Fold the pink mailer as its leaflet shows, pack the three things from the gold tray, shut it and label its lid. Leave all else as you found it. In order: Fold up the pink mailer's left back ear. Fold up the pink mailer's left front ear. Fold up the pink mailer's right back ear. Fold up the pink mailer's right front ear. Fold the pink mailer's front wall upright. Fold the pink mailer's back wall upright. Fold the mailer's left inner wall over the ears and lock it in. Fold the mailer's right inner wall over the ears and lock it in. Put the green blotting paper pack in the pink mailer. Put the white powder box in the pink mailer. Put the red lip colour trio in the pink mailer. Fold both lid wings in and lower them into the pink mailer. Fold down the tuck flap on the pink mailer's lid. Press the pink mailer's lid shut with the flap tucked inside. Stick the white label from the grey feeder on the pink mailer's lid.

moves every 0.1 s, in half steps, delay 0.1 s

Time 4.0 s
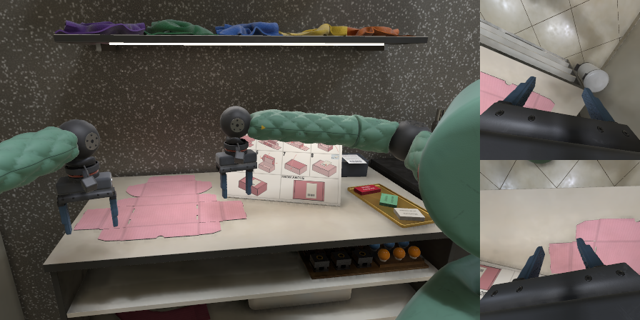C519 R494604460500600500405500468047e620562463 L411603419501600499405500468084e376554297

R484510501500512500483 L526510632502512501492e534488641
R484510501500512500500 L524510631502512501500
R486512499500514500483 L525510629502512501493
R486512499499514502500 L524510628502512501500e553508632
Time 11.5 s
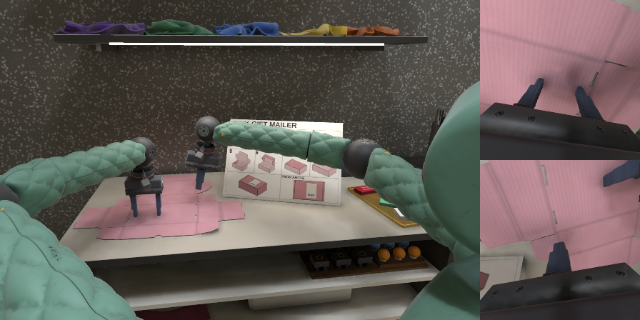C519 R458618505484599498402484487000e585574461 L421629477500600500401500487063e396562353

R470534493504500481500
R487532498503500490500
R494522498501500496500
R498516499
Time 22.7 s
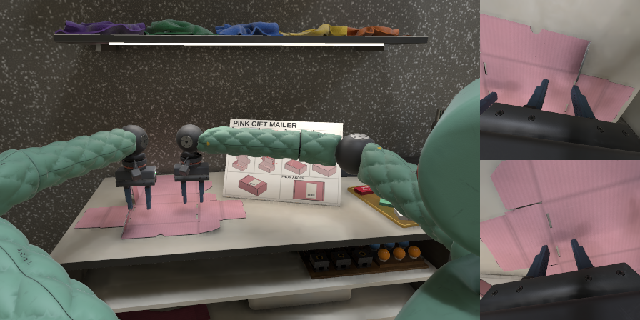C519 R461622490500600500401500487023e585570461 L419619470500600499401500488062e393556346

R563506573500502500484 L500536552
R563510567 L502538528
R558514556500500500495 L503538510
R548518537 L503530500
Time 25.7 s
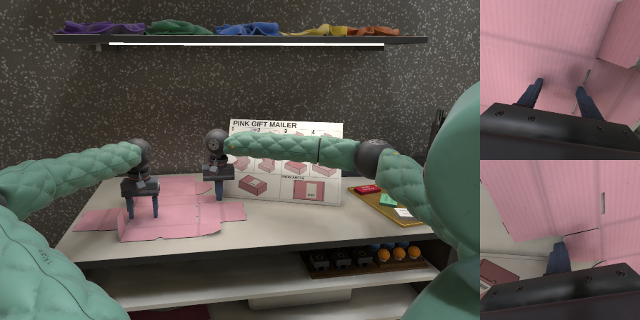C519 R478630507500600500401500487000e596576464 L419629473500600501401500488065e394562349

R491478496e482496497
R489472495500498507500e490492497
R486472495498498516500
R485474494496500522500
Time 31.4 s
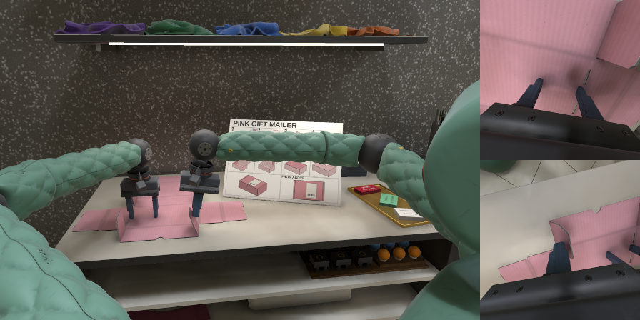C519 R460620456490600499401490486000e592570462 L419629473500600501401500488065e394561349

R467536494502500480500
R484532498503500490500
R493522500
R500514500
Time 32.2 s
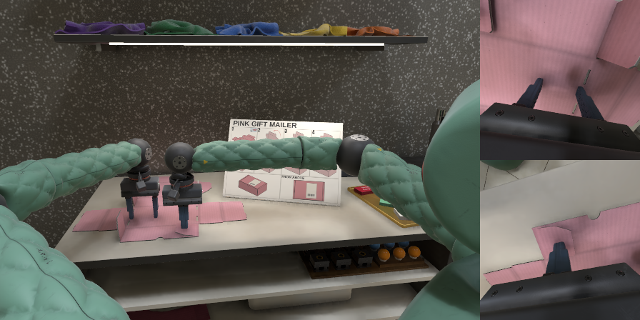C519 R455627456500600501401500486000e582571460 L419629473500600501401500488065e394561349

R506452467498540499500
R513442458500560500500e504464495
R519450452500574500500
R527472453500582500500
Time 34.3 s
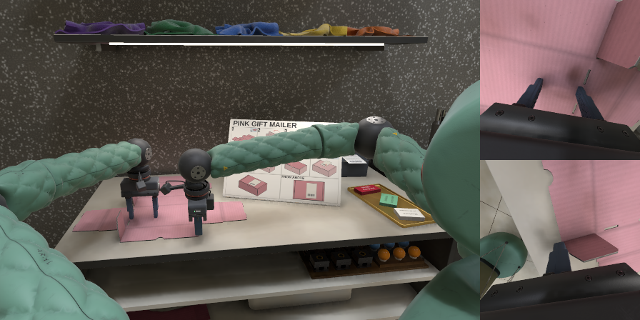C519 R467624445498599514486486598000e593558460 L419629473500600501401500488065e394561349

R499464522494500498500
R499464526496500499500
R498466530494500501500
R497472532494500501500
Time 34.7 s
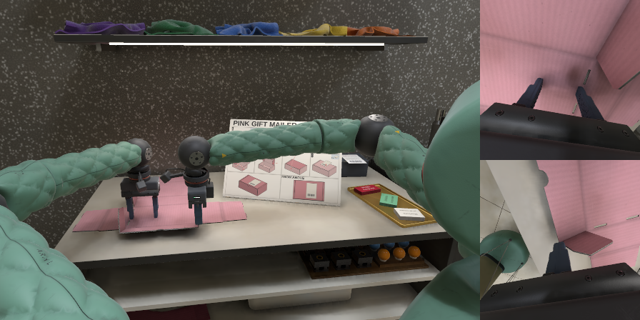C519 R467617449499600508486491599000e593557460 L419629473500600501401500487065e394561349

R497476535496500499500
R496480536496500499500
R496486539494500501500
R496490539494500501500
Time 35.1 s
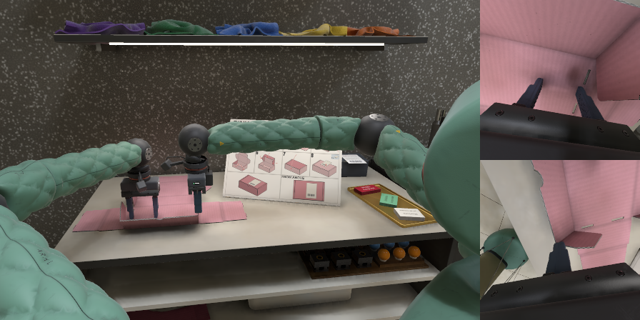C519 R466613455500600504486496599000e593557460 L419629473500600501401500487065e394561349

R497496542496500499500
R497502542496500499500
R496508539496500499500
R499512536496502499500 L502518497498506499500
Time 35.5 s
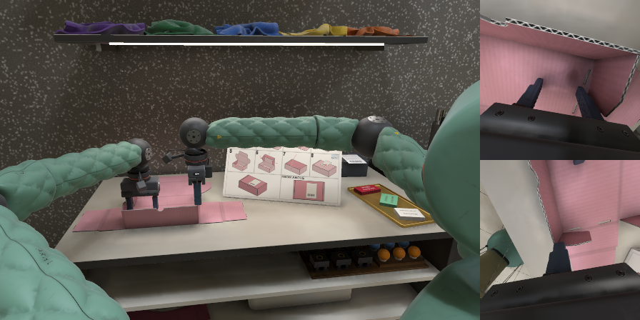C519 R465611463500600499486501599000e592558460 L419629473500600501401500487065e394561349

R500514524 L507492497501530496500
R502514511498500499500 L511458498505556489500
L516414499509576484500e498498496
L518394496512590484500e502490501
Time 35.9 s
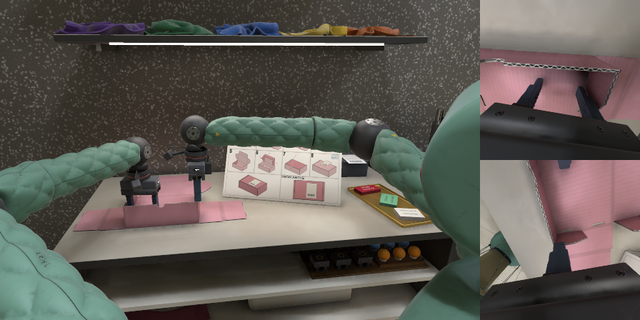C519 R464611468500600496486504599000e591560460 L420626474504600502400504508065e393562348

L524408488513594485500
L526432477515596486500e495512496
L527462465517594490500e488522486
L526484460520588492500e483530483
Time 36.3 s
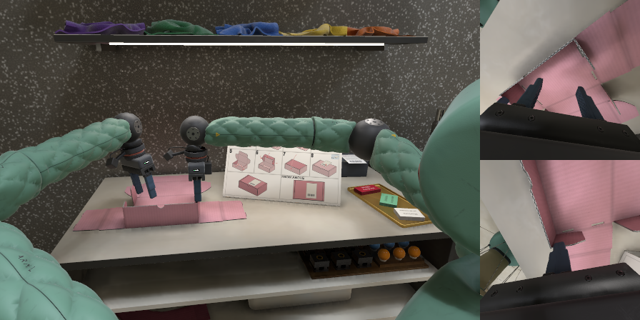C519 R464612469500600497486503599000e591560460 L425607471518598503431510572065e391561344

L525514466516574494500e487536488
R504510498500500500500e488508499 L519538474512558497500e489544495
L511564491507532497500e495550506
L504580505501510498500e503546520
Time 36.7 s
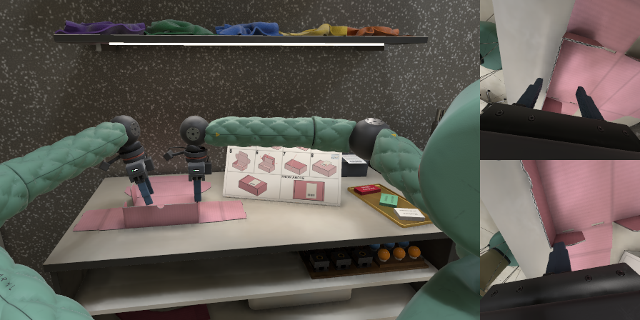C519 R464612469500600497486503599000e591559460 L429609464524597504481501598065e387567339

L502578511e506540519
L501560513500500500500e508534520
L501540508
R502508501500500500517 L503528502
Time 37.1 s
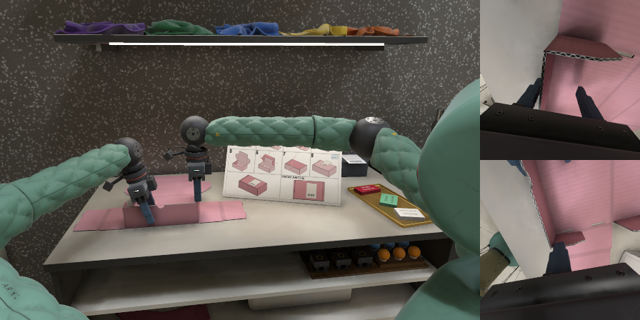C519 R464612469500600497486503599000e591559460 L429625466526597503486500599065e387574340

R500492517 L506522499
R496474539498500499539 L507528500
R493470564496500499500 L507530500
R489478583496500499526
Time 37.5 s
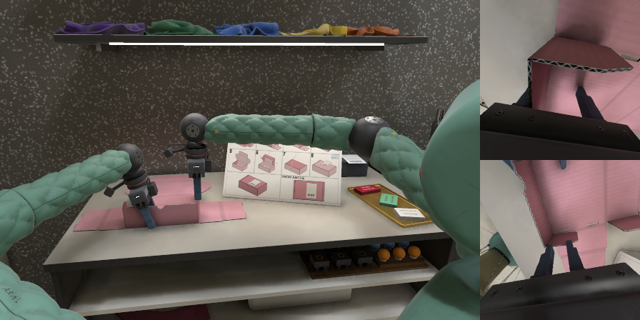C519 R464609473500600496486504599036e590558460 L429629466525597505486498599065e386576340

R487490597496500499500
R487494604493500500523
R488500599493500500500
R490506589496500499507
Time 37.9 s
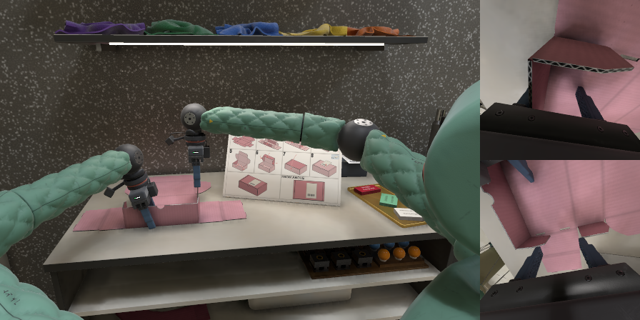C519 R461606493501600491486509599082e580560458 L429629466525597507486497599064e386576340

R492524566
R496544539500500500500
R500560517500500500500
R504566501
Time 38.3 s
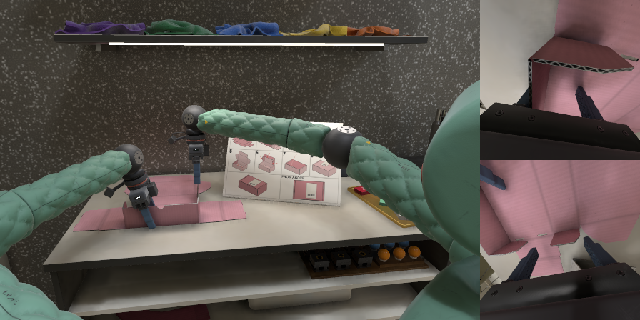C519 R458613509502599488487512598089e570567456 L429629466525597507486497599064e386576340

R503558492
R503538492
R503518492
hold
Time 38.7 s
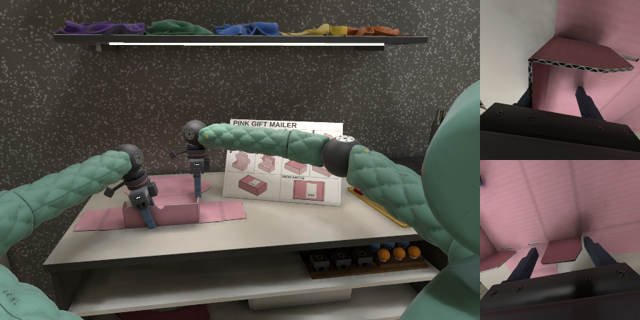C519 R459624508502599488486512598089e572572457 L429629466525597507486497599064e386576340

hold
hold
R500490497500498500500
R500480493
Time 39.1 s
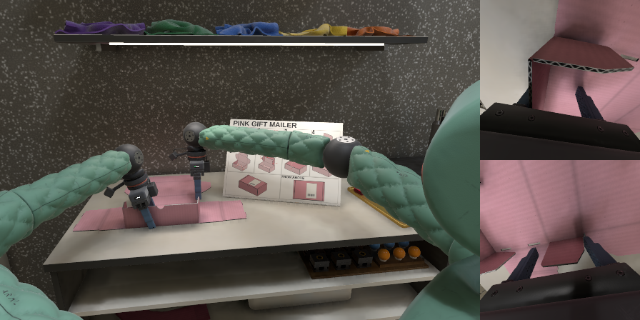C519 R459625507502599488486512598089e572572457 L429629466525597507486497599064e386576340

R501472488499498502500
R503466485
R505466479
R506468475
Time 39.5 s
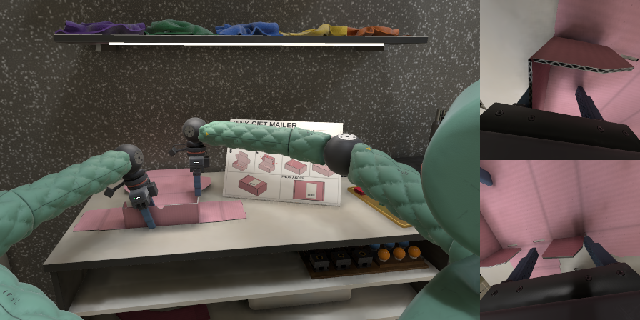C519 R459619505501599488485512598091e574568458 L429629466525597507485497599064e386576340

R508472471
R508474469
R507478466e498490499
R507482463
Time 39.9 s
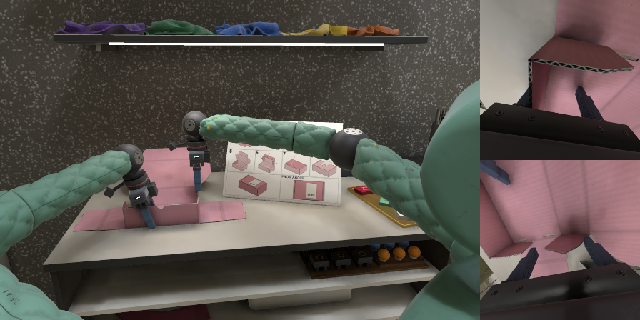C519 R460613500501599489485511598090e577564458 L429629466525597507485497599064e386576340

R506486460
R509492460
R509496460
R508502461
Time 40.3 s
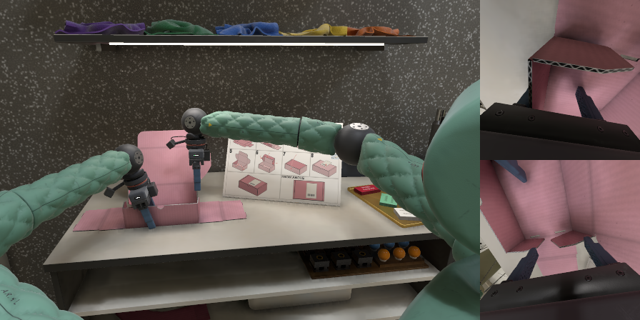C519 R461610492501599489485511598090e582562459 L429629466525597507485497599064e386576340

R508506461
R510510463498500499500
R507516473512500501500
R504520484520500502500 L507524497494502498511
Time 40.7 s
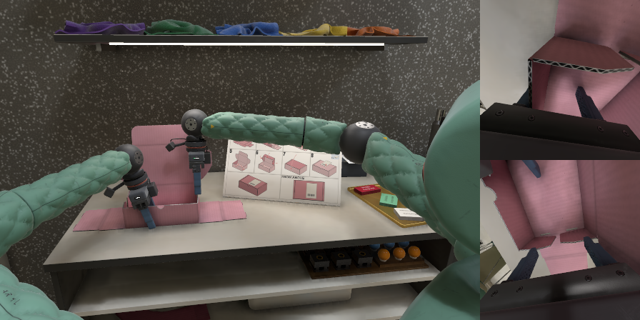C519 R462610485501600491485509598089e586561460 L429629466525597507485497599064e386576340

R503518490513500502500 L505508496494500498500
R502518494 L502484494
R498522496 L501454496494500498500e509482514
R494522495 L502426497496498499497e511468513
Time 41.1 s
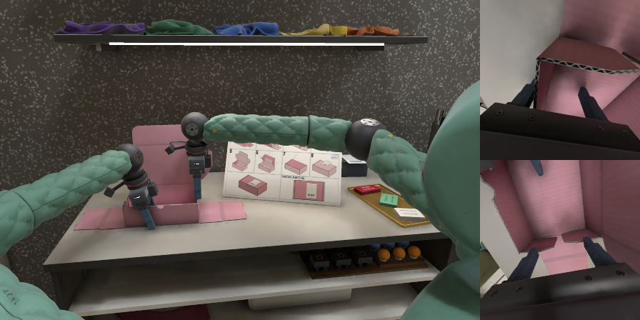C519 R462611484499600500485500599088e587560460 L429628466525597505485498599075e386576340

R492522494 L497408498497494500500e513464517
R492522494 L486408499498488503483e512462511
R495522494 L457426501495468511500
L428452500490446517482
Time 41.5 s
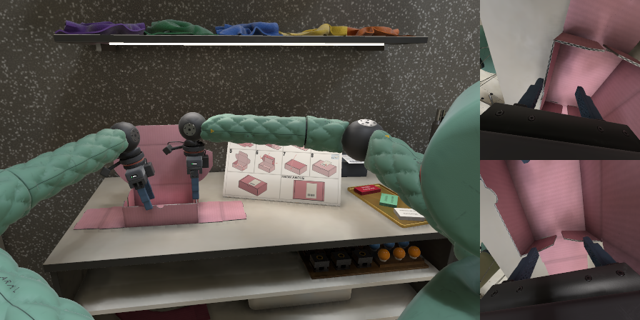C519 R460611483499600500485500599088e585560459 L427611466524597504480500598058e387567340

L408476498488430521500
L398490498486422522486e510476510
L392502499486420519500e513482517
L396512501489424515490e513492519
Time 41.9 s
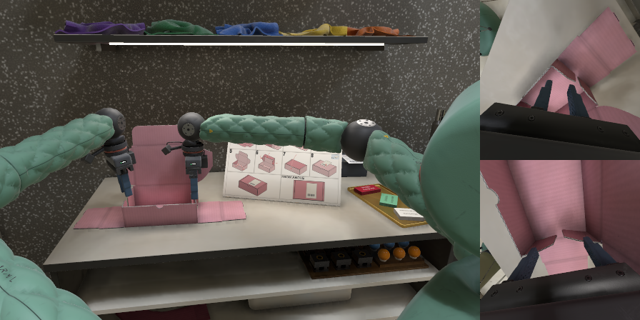C519 R460611483499600499485501599088e585560459 L408604466508600503435502576026e388559338

L399528504496428509500
L400540505499430504492
L400548505499434502500
L407546507499438502495e513532534
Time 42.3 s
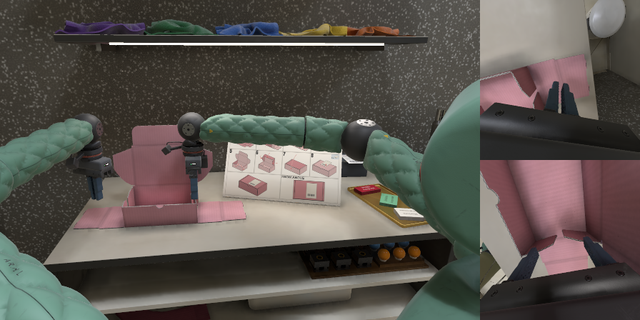C519 R459611483499600499485501599088e585560459 L382612467500600500403500524005e389561340

L422550506502444501500e511530533
L446550503502458501500e511532530
R502520497 L474548501502476501500
L496540502
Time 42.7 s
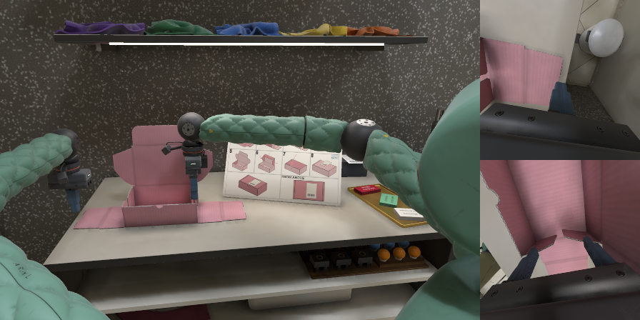C519 R459611483499600499485501599088e585560459 L366623468500600500401500487000e389566342

L504518501
L506504499499500502500
L504498498
L503498500500500500500
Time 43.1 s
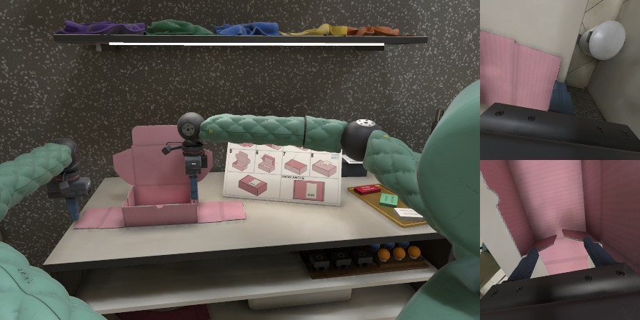C519 R459611483499600499485501599088e585560459 L367628468500600500401500485000e389567343

L501498498
hold
L502496497
L504494495
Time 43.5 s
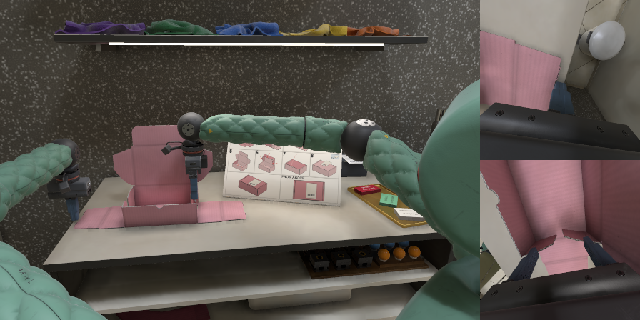C519 R459611483499600499485501599088e585560459 L366628468500600500401500485000e389567343

hold
L503496500
hold
hold
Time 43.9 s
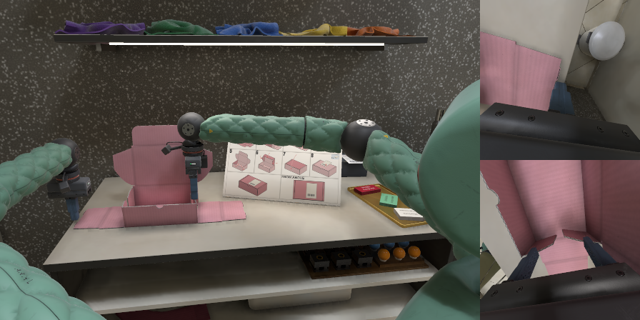C519 R459611483499600499485501599088e585560459 L367627468500600500401500485000e389567342

R502522497501498498492 L499508514500504500500
R504524498 L499518529500508500500
R503526500 L508514523
R503498500500500500500 L503496500500500500510
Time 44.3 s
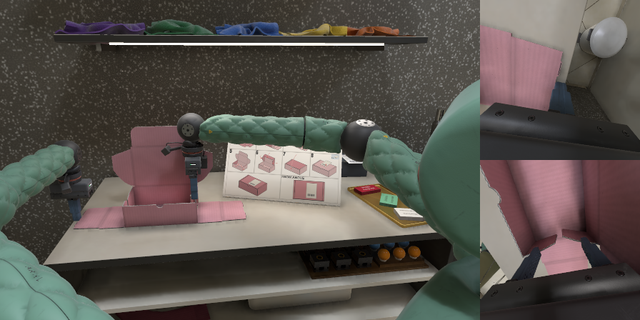C519 R459612483500600500485500599079e585560459 L366629471500600500401500488000e391569346

L500504500500500500505
L503498500
hold
hold
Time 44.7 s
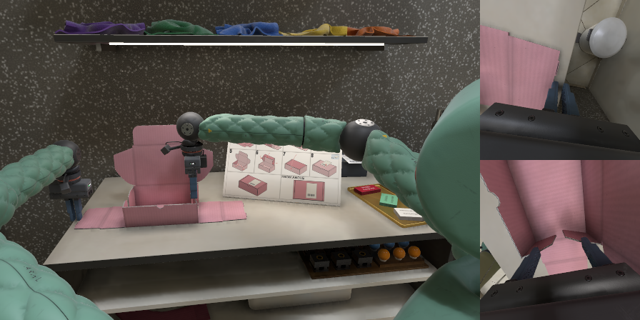C519 R459611483500600499485501599080e584560459 L366630471500600500401500488009e390569346

hold
hold
hold
hold
hold
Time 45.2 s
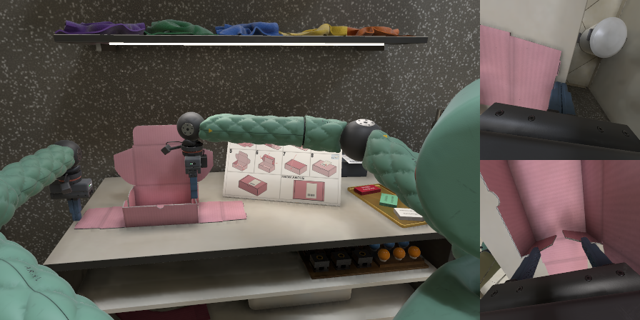C519 R459611483500600499485501599080e585560459 L366630471500600500401500488000e390569346

R504510498 L503496500
R504518498500500500493 L504494501500502500500
R504524498 L506494502
R503528500500500500488 L507498500
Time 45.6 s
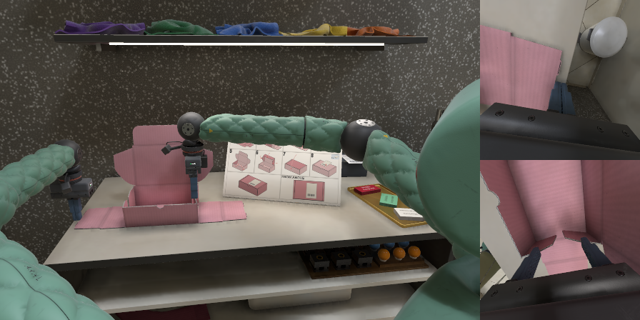C519 R459611483500600499485501599079e585560459 L367629471500600500401500489000e391569346

R503530500 L507500500
R503526500 L507500500
R503528500 L509500501
L512502501
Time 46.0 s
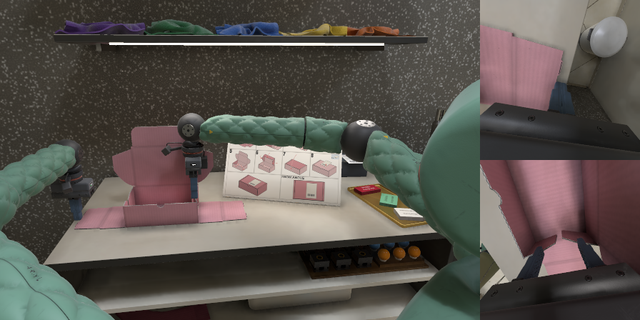C519 R459612483499600500485500599065e585561459 L367629471500600500401500488000e391569346

hold
hold
L503502500
L498502499
